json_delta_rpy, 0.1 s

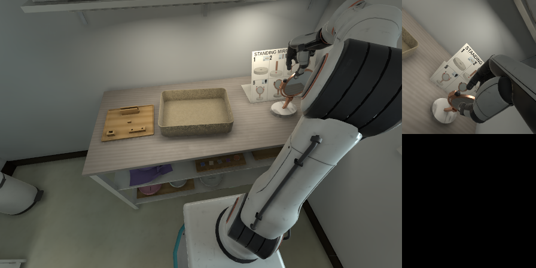R 612 -375 1097, 6 -21 -98, 100 3 5, 23, tips 21 36 176, 22 98 178, 9 62 101, -14 58 87, -30 55 80. Base. Camera 14 143 1526, 59 -10 -80, -16 -99 0

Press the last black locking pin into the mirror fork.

{"arm": {"position": {"x": -12.5, "y": 5.0, "z": 11.5}, "middle": {"middle_x": -0.5, "middle_y": -0.9, "middle_z": 3.4}, "little": {"little_x": -0.6, "little_y": 0.2, "little_z": 1.7}}}
